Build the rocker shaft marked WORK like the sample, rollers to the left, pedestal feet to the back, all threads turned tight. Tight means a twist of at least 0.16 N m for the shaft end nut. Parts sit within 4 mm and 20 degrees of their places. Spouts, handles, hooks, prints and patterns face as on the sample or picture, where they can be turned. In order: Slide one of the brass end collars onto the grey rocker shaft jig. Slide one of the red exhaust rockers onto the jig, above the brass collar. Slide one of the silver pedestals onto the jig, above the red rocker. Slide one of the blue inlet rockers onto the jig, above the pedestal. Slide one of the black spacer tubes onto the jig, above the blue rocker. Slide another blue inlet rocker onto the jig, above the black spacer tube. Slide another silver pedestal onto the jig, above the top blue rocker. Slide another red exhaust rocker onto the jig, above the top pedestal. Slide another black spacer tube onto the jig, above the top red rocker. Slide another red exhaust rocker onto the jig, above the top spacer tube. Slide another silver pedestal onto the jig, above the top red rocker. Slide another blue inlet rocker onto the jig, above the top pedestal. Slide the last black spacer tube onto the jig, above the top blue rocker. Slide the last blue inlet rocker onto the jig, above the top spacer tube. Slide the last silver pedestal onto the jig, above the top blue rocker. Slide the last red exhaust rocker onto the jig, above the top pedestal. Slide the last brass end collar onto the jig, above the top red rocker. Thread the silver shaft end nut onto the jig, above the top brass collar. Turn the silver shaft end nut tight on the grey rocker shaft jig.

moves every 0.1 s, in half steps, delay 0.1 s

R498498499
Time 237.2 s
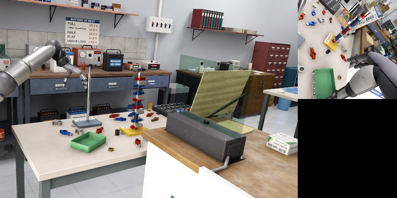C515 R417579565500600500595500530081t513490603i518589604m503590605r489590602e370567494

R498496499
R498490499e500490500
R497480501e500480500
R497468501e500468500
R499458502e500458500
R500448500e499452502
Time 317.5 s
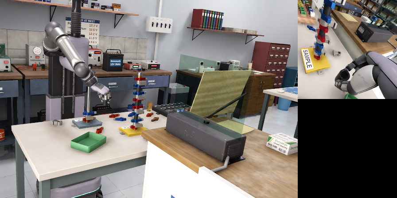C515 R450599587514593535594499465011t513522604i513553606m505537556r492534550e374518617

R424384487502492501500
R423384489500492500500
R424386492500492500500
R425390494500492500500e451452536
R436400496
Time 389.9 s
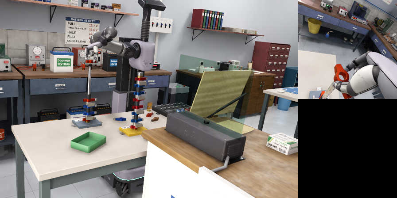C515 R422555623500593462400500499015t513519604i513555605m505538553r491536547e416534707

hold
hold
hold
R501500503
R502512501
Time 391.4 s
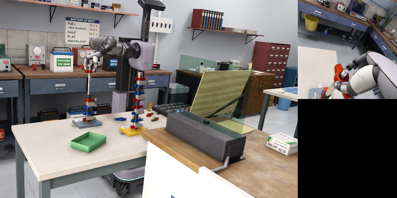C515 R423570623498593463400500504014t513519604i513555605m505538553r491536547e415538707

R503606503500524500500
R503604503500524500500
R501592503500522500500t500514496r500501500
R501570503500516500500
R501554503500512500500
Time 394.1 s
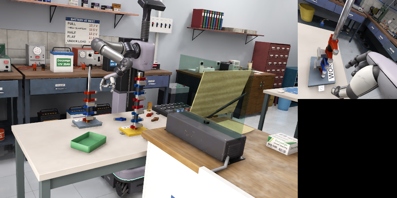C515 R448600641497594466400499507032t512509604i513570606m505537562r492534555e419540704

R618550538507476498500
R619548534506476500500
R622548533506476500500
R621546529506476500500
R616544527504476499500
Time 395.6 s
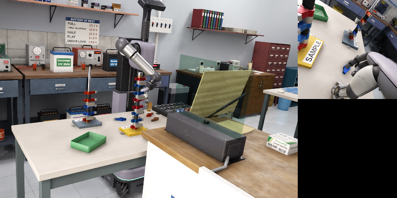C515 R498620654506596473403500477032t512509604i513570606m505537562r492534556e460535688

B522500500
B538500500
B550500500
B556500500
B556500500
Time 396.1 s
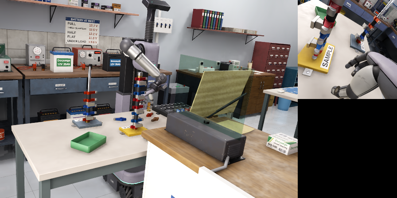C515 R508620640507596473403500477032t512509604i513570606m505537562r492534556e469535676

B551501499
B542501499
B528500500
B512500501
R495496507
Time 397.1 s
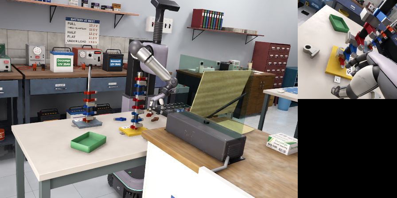C515 R521620622506596473403500477032t512509604i513570606m505537562r492534556e483535656

hold
R504504478500498500500
R510512448500496500500
R509520416500494500500
R504522400500492500500
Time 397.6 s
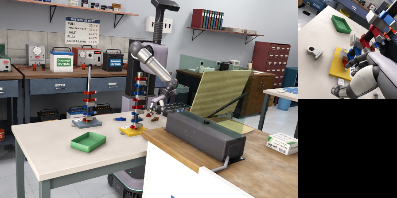C515 R522622616507596474403500476032t512509604i513570606m505537562r492534556e485536656

R491524395500492500500
R480524401500492500500
R471528420500492500500
R468534442
R470540464500496500500
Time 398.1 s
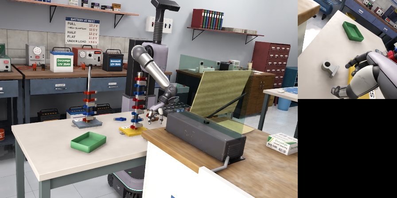C515 R519628596508597475405500470032t512509604i513570606m505537562r492534556e490543655

R477538481
R486526493
R494512500
hold
hold
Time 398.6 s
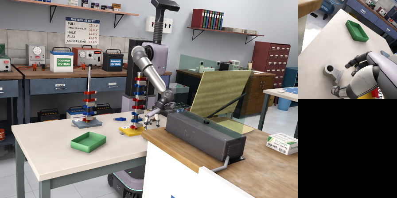C515 R515634592508597475405500469032t512509604i513570606m505537562r492534556e491549654

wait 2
R491510490t500504500i500496500
R482520479499498502500i500497500r500500499
R481530476t500509500i500492500m500500498r500500498
R487534483t500501500i500499500m500500501r499500500
R493532491t500506499i500493499m500500499r500500499
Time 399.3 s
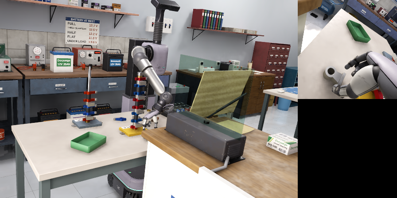C515 R512638589508597475405500469027t512513604i513567606m505537562r492534555e491552654

R497528497500500500500t500498500i500501500m500500501r500500501
R498524499
R499520502
R499512502
hold
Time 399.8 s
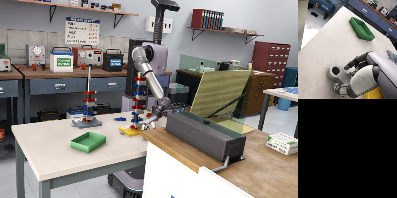C515 R511644587508597476405500468025t512514604i513565606m505537562r492534555e494558655

R499500502
hold
hold
Rt500505500i500494500
hold
Rt500505500
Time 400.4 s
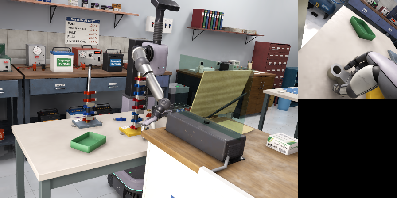C515 R511645587508597475405500468022t512515604i513563606m505537562r492534555e494559655

Rt500504500i500494500
Rt500504500i500494500
Rt500504500i500494500
Rt500504500i500494500
Rt500504500i500494500
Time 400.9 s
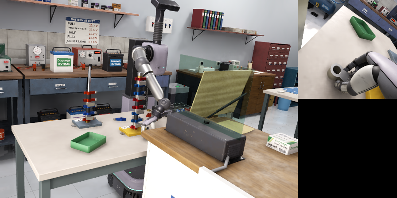C515 R511645587508597475405500468012t513521604i513555606m505537562r492534555e494558655

Rt500504500i500498499
R501498503t500504499i501494498
Rt501510497i502489496m500500498r500500498
Rt501514496i502484495m500500497
R502480505i502485495r500500497
R506452508t501515496m500500497
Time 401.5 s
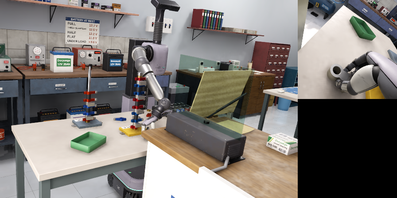C515 R511645587508597476405500468009t513522604i513552605m505537561r492534554e494559655

R518426521500494500500m500500497r500500498
R539416546500484500500r500500498
R552426561500472500500
R557442567498462499500m500500497r500500498
R554460564498456499500
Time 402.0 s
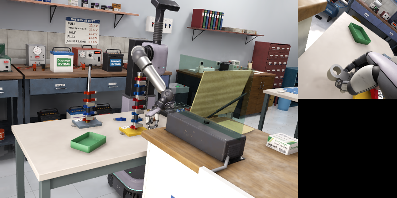C515 R517632593510597476408500461009t512522604i513551605m506537557r492534551e489546654

R550470561498454499500r500500498
R549476558499454497500m500500498r500501498
R549476558497454497500e473476505
R547478557497454497500
R547478557497454497500
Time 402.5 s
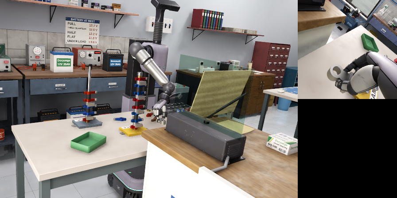C515 R528625606519596479426500433009t512522604i513551605m506537554r492534548e484537655

R550480556498454495500t502515496m500501499r500501499
R549480558498454495500
R549480558498454495500
R547480557498452495500
R547478557498452493500
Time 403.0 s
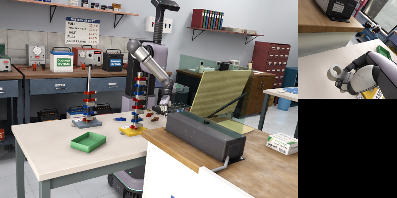C515 R539621618528595485453500412010t512522604i513551605m506538553r492536547e480533657

R546478557498454493500
R545476559498454493500
R543474558499454496500
R542470560499454496500
R539468558499454496500e480486508
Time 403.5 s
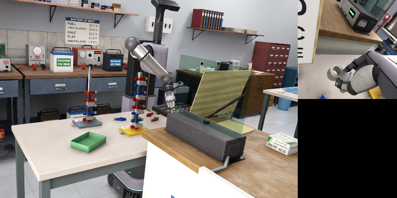C515 R549617631536593495487500401010t512522604i513551605m506538553r492536547e477530658

R534462559501452496500e475484510
R528456557501452498500
R520454552501456498500
R510456544501462498500
R501460532500468500500
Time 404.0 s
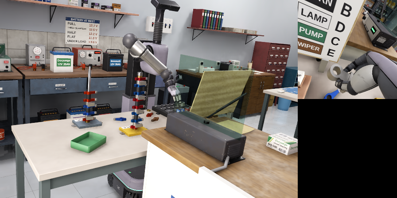C515 R556609643537593508522500402010t512522604i513551605m506538553r492536547e473525660

R498466525500476500500
R498476516500484500500
hold
R501496504500496500500
hold
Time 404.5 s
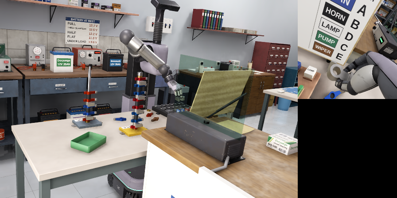C515 R556602648535592514538500408010t512522604i513551605m506538553r492536547e468521663

hold
hold
R497490503500494500500
R492480506499488502500
R484470509499480502500
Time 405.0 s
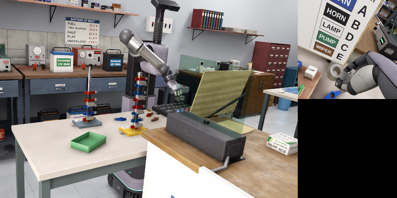C515 R555602648535592516540500408010t512522604i513551605m506538553r492536547e468521663

R477464511499474502500
R468456507499466502500
R460452505499458502500
R452448498499454504500
R448446490497456503500
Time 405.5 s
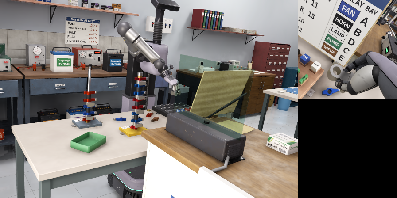C515 R549594650529593523561501421010t512522604i513551605m506538553r492536547e464510671

R445442482495456502500
R443446482495454502500e583432570
R438452482497454503500e552464544
R438456482497454503500
R440458483497454503500
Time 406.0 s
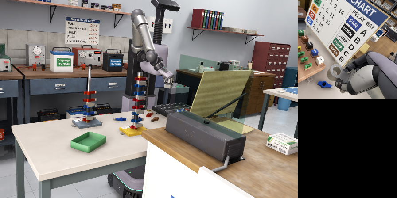C515 R536583646519594528584499445010t512522604i513551605m506538553r492536547e481489688

R441460481494452504500
R441462481494452504500
R440464478495452502500
R439464476497454503500
R439464474497454501500e488514479
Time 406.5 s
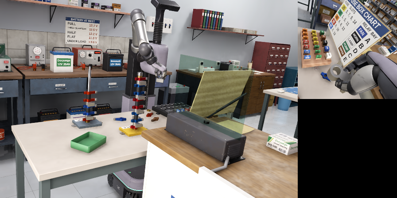C515 R522575641507596528598500478010t512522604i513551605m506538553r492536547e480489689

R439464474497454501500
R439464474496454501500
R437464473497454501500
R434462472497454501500
R421458465498460499500
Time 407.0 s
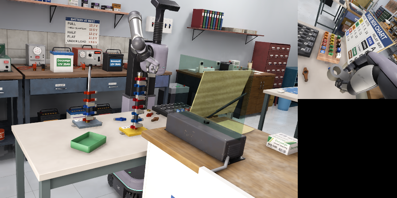C515 R508567635497596526599500512010t512522604i513551605m506538553r492536547e476493684

R410454459500468500500
R411456457500480500500
R420460463e484528473
R431464467
R440468472
